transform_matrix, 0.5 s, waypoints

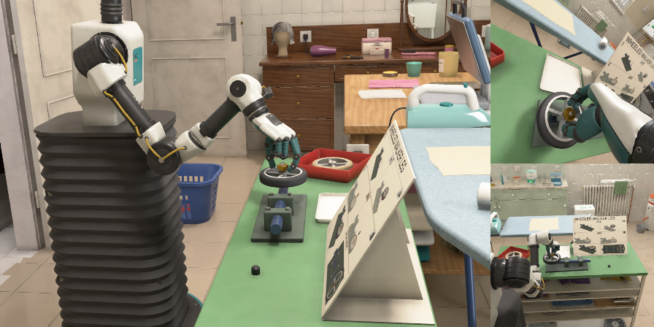R 552 -285 111, 0 0 -100, 92 -40 0, 40, tips 15 19 124, 24 74 126, 7 75 125, -10 40 66, -21 39 60. Base. Camera 717 -1854 588, -16 95 -29, 99 15 -4
matrix: 0.403 0.915 -0.004 0.552 0.915 -0.403 -0.005 -0.285 -0.006 -0.001 -1.000 0.111; gripper: 0.040; thumb: 0.015 0.019 0.124; index: 0.024 0.074 0.126; middle: 0.007 0.075 0.125; ring: -0.010 0.040 0.066; little: -0.021 0.039 0.060
base: 0.000 0.000 0.000

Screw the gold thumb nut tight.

matrix: -0.552 0.834 -0.001 0.554 0.834 0.552 -0.004 -0.286 -0.003 -0.003 -1.000 0.112; gripper: 0.027; thumb: 0.015 0.025 0.124; index: 0.024 0.065 0.126; middle: 0.007 0.067 0.125; little: -0.022 0.039 0.059
